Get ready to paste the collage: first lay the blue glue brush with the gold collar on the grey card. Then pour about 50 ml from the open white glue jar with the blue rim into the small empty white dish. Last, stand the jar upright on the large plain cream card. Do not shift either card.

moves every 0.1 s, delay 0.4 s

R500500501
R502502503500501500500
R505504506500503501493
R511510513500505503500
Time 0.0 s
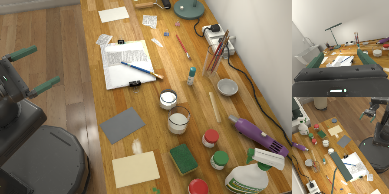C555 R426636374574507567563528427110e342567392

R517517521501508505493
R523523529501510508500
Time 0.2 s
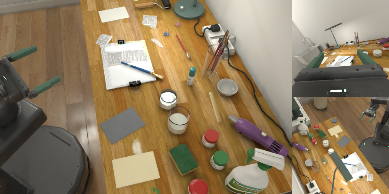C555 R426636374574507566562528427110e342567392

R527529535500510511492
R529532538499509513500
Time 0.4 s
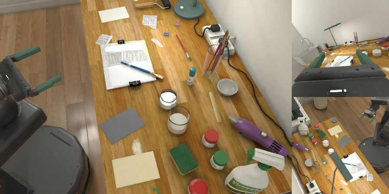C555 R428637376576508564560528425103e342567392

R529533539498508514493
R529534539497508514500
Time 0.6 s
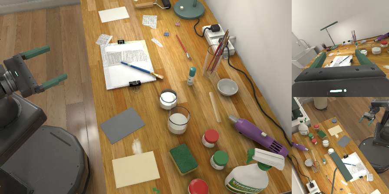C555 R432641381580511559554532422096e339567393

R529534539495508515493
R529533537494509515500
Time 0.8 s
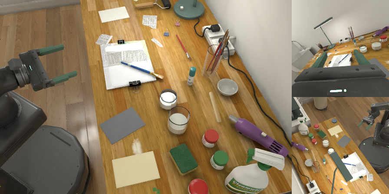C555 R439648389583518553545536418088e337568392

R527531535493510513494
R525530533492510512500
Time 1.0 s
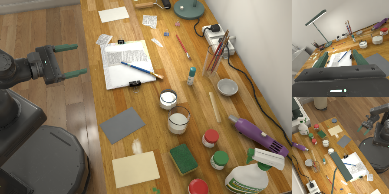C555 R446655398583527548536539415081e337567387

R523528532491510512494
R522526530491511511500
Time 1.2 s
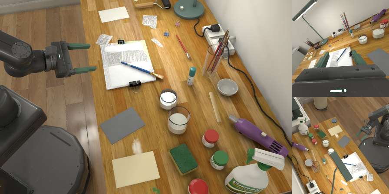C555 R452663406582538542526539412074e343567384

R521525528491512510495
R520524526491513509500
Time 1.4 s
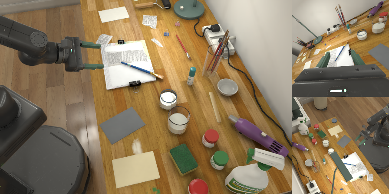C555 R458669413581548533515536408068e351566383

R519522525491513508495
R518521523492513507500
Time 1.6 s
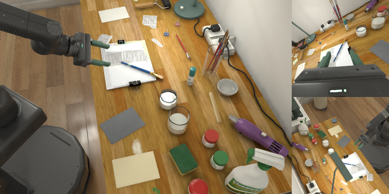C555 R463675420579557523505531405062e361567385

R517520522492514506496
R516518521492514506500
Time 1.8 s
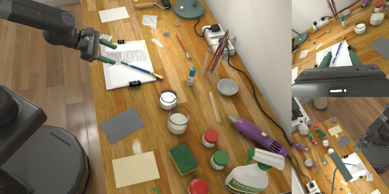C555 R468681426576564511493524403057e370569390

R514517519493513505500
R511513515495511504500
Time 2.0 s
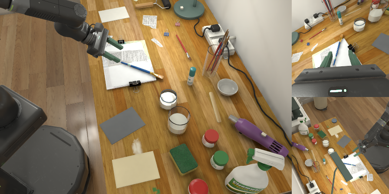C555 R473686431572569499482517403052e379572397

R507509510497508503500
R504505506498505501500
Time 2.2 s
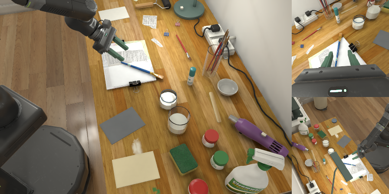C555 R476691436568572487471510405048e387575404

R502502503499503501497
R501500502500501500497
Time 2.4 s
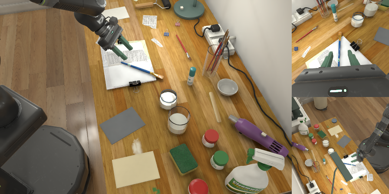C555 R480694440564574477462504408048e393580411

R500500500500500500497
hold
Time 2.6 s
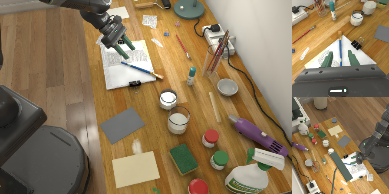C555 R481696442561574472457501410048e397583415

hold
hold
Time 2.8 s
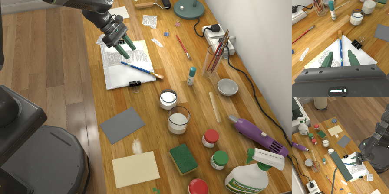C555 R482696443560575470455500411048e399584416

hold
hold
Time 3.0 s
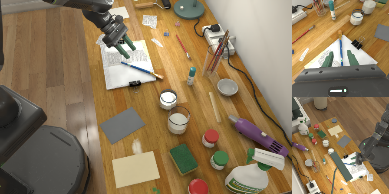C555 R482697443560575470455500411045e399585416

hold
R498498499
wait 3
R502503498
R506508496500500500494
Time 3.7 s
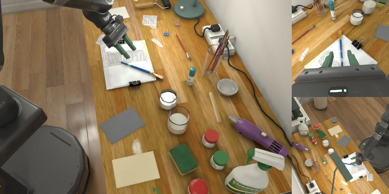C555 R482697443560575470455500411045e399585416

R512516492
R517522490500501499493
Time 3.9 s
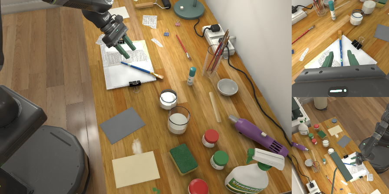C555 R482696443560575470455500411045e399585416

R519524489500501499496
R518523489500500500496
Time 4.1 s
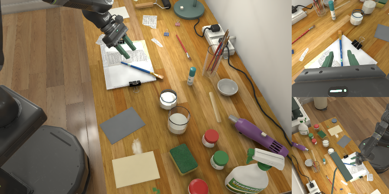C555 R482697443560575470455500411045e399585416

R512518492
R507514496
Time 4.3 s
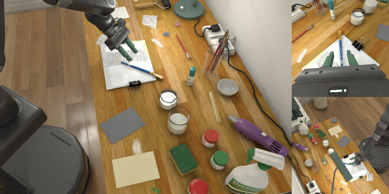C555 R485701441560575470455500411039e402587417

R504511497
R502509498
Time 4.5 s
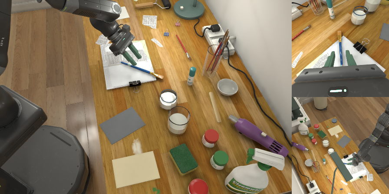C555 R489706439560574469454500411035e407591418

R500504499
hold
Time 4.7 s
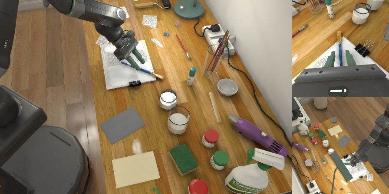C555 R493711437559575470454500411034e411593418

R499499500
R499499500500500500493
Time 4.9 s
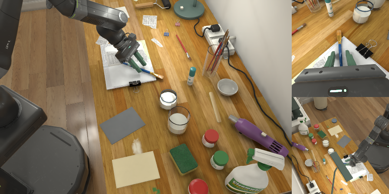C555 R494714436559574470454500411034e413595418

R499499500
hold
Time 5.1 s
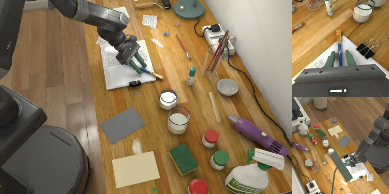C555 R494715436559574470454500411034e414596419

hold
R499499500500500500493
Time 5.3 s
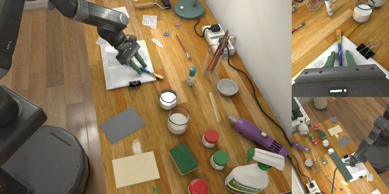C555 R494715436559574470454500411034e414596419

hold
R499499500500500499493
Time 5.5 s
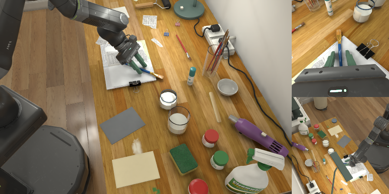C555 R494715436559575470454500411028e414596419

hold
R499499500500500500495
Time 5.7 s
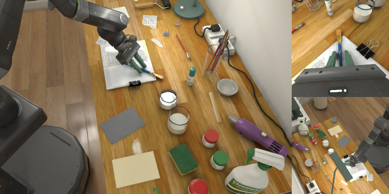C555 R494715436559575470454500411020e414596419

hold
R499499499500500500496
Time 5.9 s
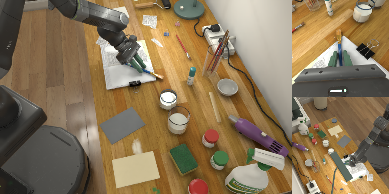C555 R494715436559574470454500411013e414596419

hold
hold
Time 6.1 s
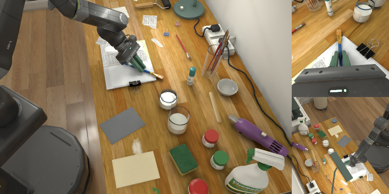C555 R494715436560574470455500411011e414596419

hold
R499493500
R499487500500499499500
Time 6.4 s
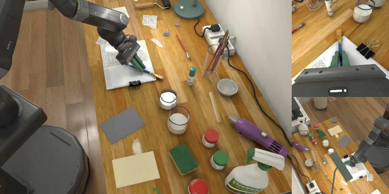C555 R494715436560574470454500411010e414596419

R499478500500495497500
R499471499501492495500
R499467495501489494500
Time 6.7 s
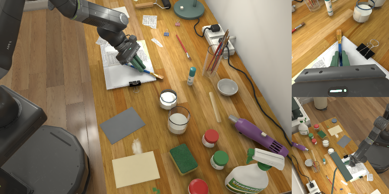C555 R494715436560574470454500411010e414596419

R498468489500486494500
R494475475498486495500
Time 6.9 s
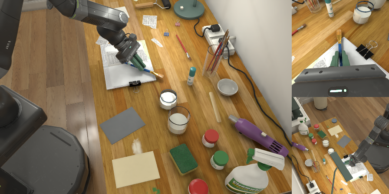C555 R494712436560574470455500411010e413595418

R490483461497487497500
R488491454497489499500
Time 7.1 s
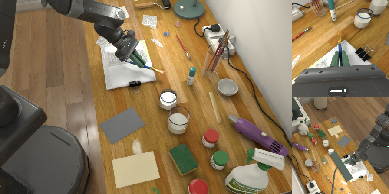C555 R494706436564572474461502408010e409591415

R487496452497490500500
R486499451497491500500
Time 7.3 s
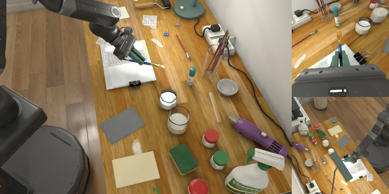C555 R494699434570569481471504404010e404586411

R486499451497492500500
R486499451497493500500
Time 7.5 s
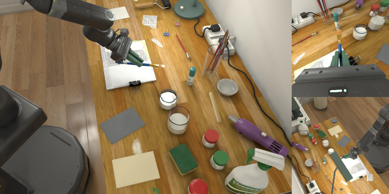C555 R492696426573567487481502402010e399581404

R486500451498494500500
R486500451499494501500
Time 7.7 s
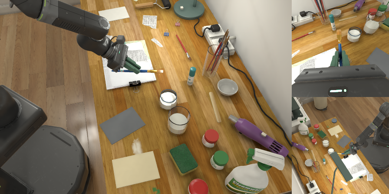C555 R489695415574567492489500401010e396578398

R487501452498494501500
R487507453498493502500
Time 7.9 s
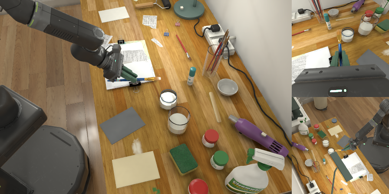C555 R487695404575566495495498400010e393576392

R487515457499492503500
R490525471501490505500
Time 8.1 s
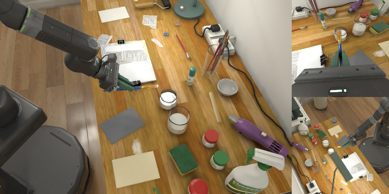C555 R484695393575566498500497400010e391575387

R493532486501488507500
R496532495501490506500
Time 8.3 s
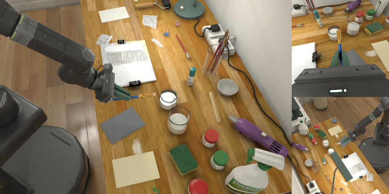C555 R481695382574567501506496400010e389574382

R497527499501493504500
R498520500501496503500
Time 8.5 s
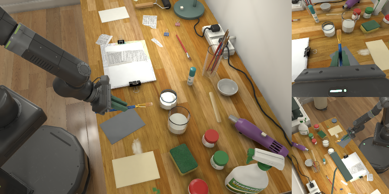C555 R478698373573569505512495401010e391575377

R499513500501498501500
R500507501500499500500
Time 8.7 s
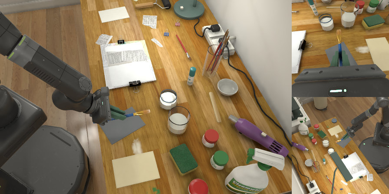C555 R477705369568572513521497402010e396578372

R499503500500499500500
R499501500
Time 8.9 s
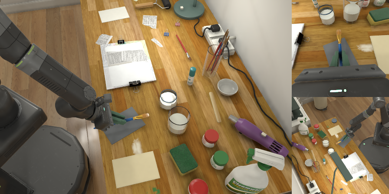C555 R476712369565574517527499404010e402581370

hold
hold
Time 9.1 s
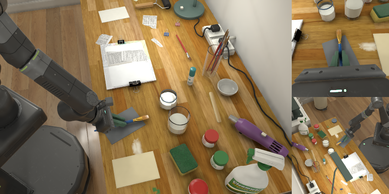C555 R476715369564575519529500404010e405583368

hold
hold
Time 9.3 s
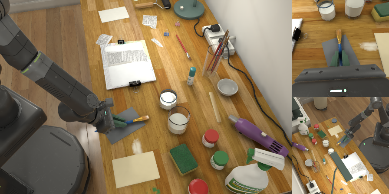C555 R476716369563575519529500404010e406584368

R500499501
hold
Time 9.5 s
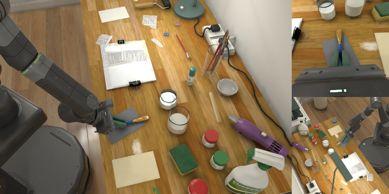C555 R476716368563575520529500404010e406584367

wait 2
R499500501500500500524
hold
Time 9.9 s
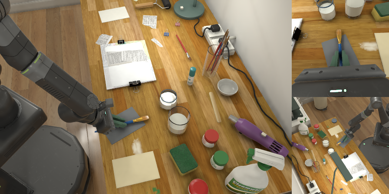C555 R476716369563575520529500404010e406584367

hold
hold
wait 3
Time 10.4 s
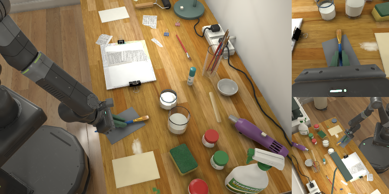C555 R476716369563575520529500404010e406584368

hold
R500493500
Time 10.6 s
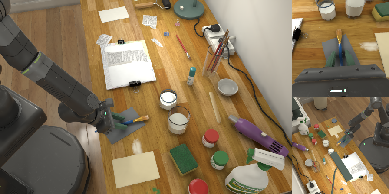C555 R476716369563575520529500404034e406584368

R500485501
R503474503500499501500
R508468507500498500518
R521470515502498495500
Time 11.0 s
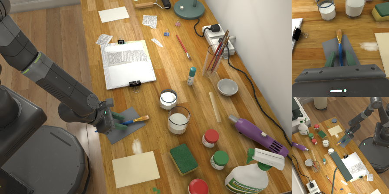C555 R476716369563575520529500404034e406584368

R534478522504498491535
R541488526504498490500
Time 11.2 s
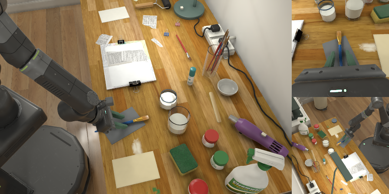C555 R476713369563575520530500404034e403582369

R542494528504498489527
R541497527504498489500
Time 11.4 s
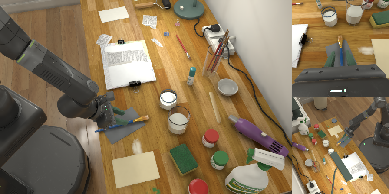C555 R478706370563575521531500405034e398579373

R538497525503498490506
R528497519502499492500
